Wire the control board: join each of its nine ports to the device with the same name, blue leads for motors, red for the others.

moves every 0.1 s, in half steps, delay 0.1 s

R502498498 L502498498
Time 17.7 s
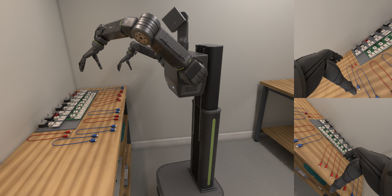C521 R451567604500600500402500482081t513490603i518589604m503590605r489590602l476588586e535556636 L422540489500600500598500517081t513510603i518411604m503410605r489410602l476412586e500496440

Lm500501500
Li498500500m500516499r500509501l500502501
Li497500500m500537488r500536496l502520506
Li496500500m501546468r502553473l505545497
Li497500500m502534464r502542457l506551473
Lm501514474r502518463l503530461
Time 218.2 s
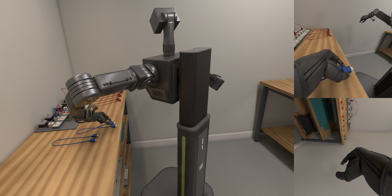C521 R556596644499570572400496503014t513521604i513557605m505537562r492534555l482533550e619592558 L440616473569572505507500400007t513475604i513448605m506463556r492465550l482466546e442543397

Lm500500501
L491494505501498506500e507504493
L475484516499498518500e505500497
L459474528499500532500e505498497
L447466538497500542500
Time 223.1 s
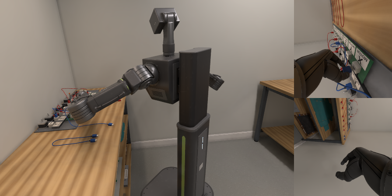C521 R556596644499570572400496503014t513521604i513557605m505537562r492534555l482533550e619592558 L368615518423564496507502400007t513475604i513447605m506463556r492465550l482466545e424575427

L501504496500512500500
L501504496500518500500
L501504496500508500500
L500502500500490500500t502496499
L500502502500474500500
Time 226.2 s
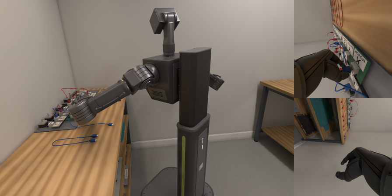C521 R556596644499570572400496503014t513521604i513557605m505537562r492534555l482533550e619592558 L368616519423564497507504400005t513473604i513448605m506463554r492464547l481465543e424576427

L500506498504496501500t506468484i507531483m500499500l501500500
L500508498506494499500
L500508498508492499500m500499499l500499499
L498510498508492499500
hold
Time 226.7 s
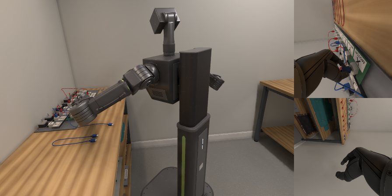C521 R556596644499570572400496503014t513521604i513557605m505537562r492534555l482533550e619592558 L368617518423564497510507401005t512472604i513448605m506462553r492464547l482465543e425577427

L498510498504496501500
hold
hold
hold
hold
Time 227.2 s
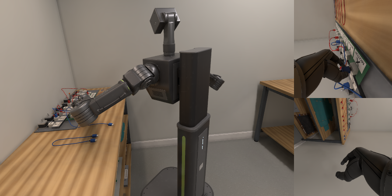C521 R556596644499570572400496503014t513521604i513557605m505537562r492534555l482533550e619592558 L368617518423563497512510401004t511472604i513448605m506462553r492464547l481465543e425579427

L498506498502496502500
L498508498501496504500t509469484
L498508498503494505500
L498510498
L498512498504496501500
L498514498
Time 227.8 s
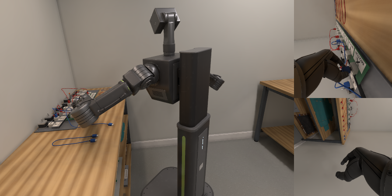C521 R556596644499570572400496503014t513521604i513557605m505537562r492534555l482533550e619592558 L368617518421561496514512402005t511472604i513448605m506462553r492464547l481465543e426580427

L498516498502496498500
L497516495502496498500
L497518495502496498500
hold
Lt511469484i507531483
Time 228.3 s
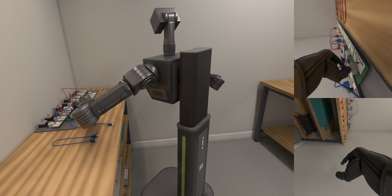C521 R557596644499570572400495503014t513521604i513557605m505537562r492534555l482533550e619592558 L368618518421561496516514402004t510472603i513448605m506462553r492464547l481465543e427581427

hold
L496512497
hold
hold
L498506498
L498502498
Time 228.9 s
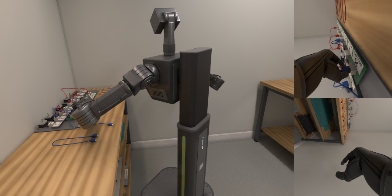C521 R557596644499570572400495503014t513521604i513557605m505537562r492534555l482533550e619592558 L368618518421561495516514402004t511472604i513448605m506462553r492464547l481465543e427582427

L498498498
L500496498
L500496498
hold
hold
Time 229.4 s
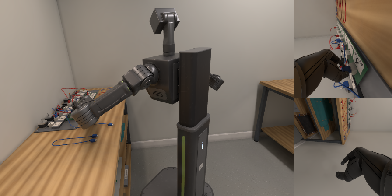C521 R556596644499570572400496503014t513521604i513557605m505537562r492534555l482533550e619592558 L368618518422562495517513402005t512472604i513448605m506462553r492464547l481465543e426581427

Lt508475489i505524489
Lt503491497i501509497
Lt500501500i500499500
Lt500501500i500499500
Lt500501500i500499500
L500498498t500502500i500498500
Lt500507500i500495500m500501501r500501501l500501501
Li500493500m500501504r500501504l501502504
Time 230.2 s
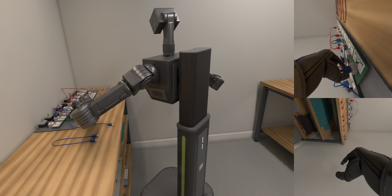C521 R556596644499570572400496503014t513521604i513557605m505537562r492534555l482533550e619592558 L368618518422562495517513402009t512475604i513445605m506462553r492464547l481465543e426581427

Li500496500m499500505r500501503l500501503
Lt501501500i500499500m499500505r500502503l501501504
Li500501500m500500505r500502503l501501503
L502498498m500501503l501501503
L506494499m500501503r500500502
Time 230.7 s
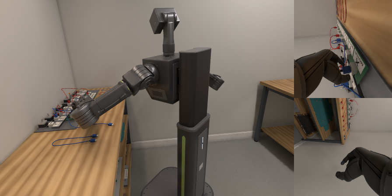C521 R556596644499570572400496503014t513521604i513557605m505537562r492534555l482533550e619592558 L368618518422562495517514402017t513481604i513440605m505463560r492467553l482467548e426581427

L526480500m500500502
L549460500r500500501l500500501
L569436501r500500501
L580416497500500498500r500500501
L587402490501500492500
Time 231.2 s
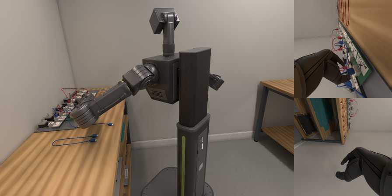C521 R556596644499570572400496503014t513521604i513557605m505537562r492534555l482533550e619592558 L373613519422562495517514402017t513481604i513440605m505463562r492467554l482467550e427579425

L588400480501502484500
L579422466501504472500
L564452454502506462500
L550478445502506454500
L542490442502506450500
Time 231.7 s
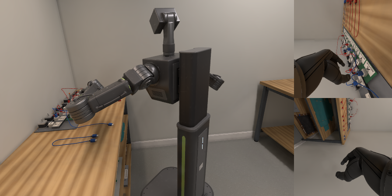C521 R556596644499570572400496503014t513521604i513557605m505537562r492534555l482533550e619592558 L390597515430571497517512402017t513481604i513440605m505463562r492467555l482467550e426569418

L540494442503506448500
L538496441503506446500
L538496441503506446500
L538496441503506446500
L538496441505506448500
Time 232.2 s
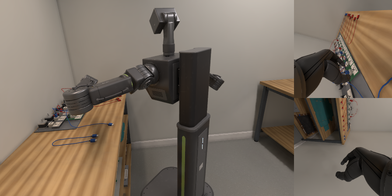C521 R556596644499570572400496503014t513521604i513557605m505537562r492534555l482533550e619592558 L399596504458591500516508402017t513481604i513440605m505463562r492467555l482467550e432554407

L536496443505504448500
L536498443505504448500
L536498443505504446500
L536498443505506446500
L536498443503506446500
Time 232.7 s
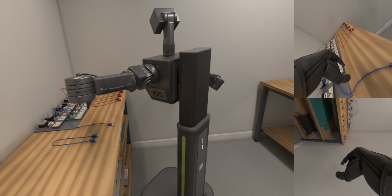C521 R556596644499570572400496503014t513521604i513557605m505537562r492534555l482533550e619592558 L407597492492600503514504401017t513481604i513440605m505463562r492467555l482467550e439541400

L536500443503506448500
L536500443505506448500
L536500445505506448500
L537500445505506448500
L537502445503506448500
